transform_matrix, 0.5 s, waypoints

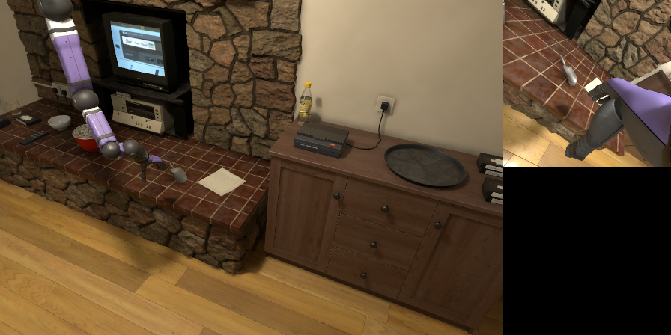R 57 -298 249, 0 0 -100, 100 0 0, 93, tips 15 -10 122, 21 103 119, 4 105 123, -13 105 119, -28 101 98. Base. Camera -992 -1305 1241, 75 34 -56, 43 -90 3
matrix: 0.000 1.000 0.000 0.057 1.000 0.000 0.001 -0.298 0.001 0.000 -1.000 0.249; gripper: 0.093; thumb: 0.015 -0.010 0.122; index: 0.021 0.103 0.119; middle: 0.004 0.105 0.123; ring: -0.013 0.105 0.119; little: -0.028 0.101 0.098
base: 0.000 0.000 0.000

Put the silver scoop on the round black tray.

matrix: 0.000 1.000 0.000 0.057 1.000 0.000 0.000 -0.299 0.000 0.000 -1.000 0.121
